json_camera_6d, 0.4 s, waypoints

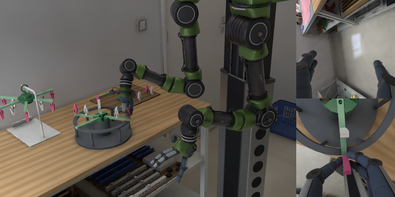R -102 75 1841, 6 87 50, 24 -49 83, 5, tips 0 -12 144, 12 11 146, -12 10 146. L 71 280 1398, -60 80 2, 67 49 56, 126, tips 0 75 145, 12 -74 147, -12 -74 147. Base. Camera 955, -5 -91 -41
{"right": {"position": [-0.102, 0.075, 1.841], "rotation": [-0.968, -0.067, 0.241, 0.242, -0.495, 0.835], "gripper": 0.005, "thumb": [0.000, -0.012, 0.144], "index": [0.012, 0.011, 0.146], "middle": [-0.012, 0.010, 0.146]}, "left": {"position": [0.071, 0.280, 1.398], "rotation": [-0.442, -0.345, 0.828, 0.669, 0.488, 0.560], "gripper": 0.126, "thumb": [0.000, 0.075, 0.145], "index": [0.012, -0.074, 0.147], "middle": [-0.012, -0.074, 0.147]}, "base": [0.000, 0.000, 0.000]}

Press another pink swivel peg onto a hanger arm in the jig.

{"right": {"position": [-0.100, 0.088, 1.847], "rotation": [-0.968, -0.066, 0.241, 0.242, -0.496, 0.834], "gripper": 0.000, "thumb": [0.000, 0.002, 0.138], "index": [0.012, -0.002, 0.140], "middle": [-0.012, -0.004, 0.140]}, "left": {"position": [0.071, 0.280, 1.399], "rotation": [-0.442, -0.345, 0.828, 0.669, 0.488, 0.560], "gripper": 0.126, "thumb": [0.000, 0.075, 0.145], "index": [0.012, -0.074, 0.147], "middle": [-0.012, -0.074, 0.147]}, "base": [0.000, 0.000, 0.000]}
